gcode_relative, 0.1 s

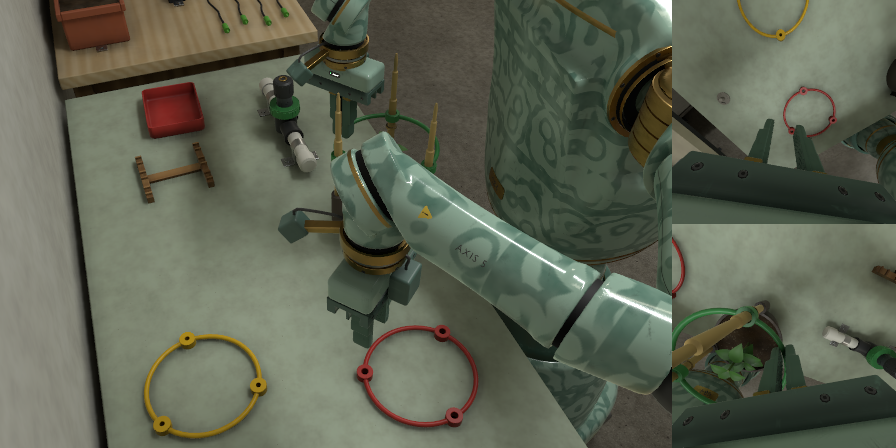R 392 -78 184, 0 1 -100, 72 -69 0, 7. L 434 308 204, 0 0 -100, -65 -76 1, 28. Base. Camera 546 719 793, -12 -69 -71, -98 18 0

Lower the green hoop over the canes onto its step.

T1 G91 G1 X-0.5 Y-0.3 Z-3.2 A-0.1 B-0.2 C0.0 S0.0
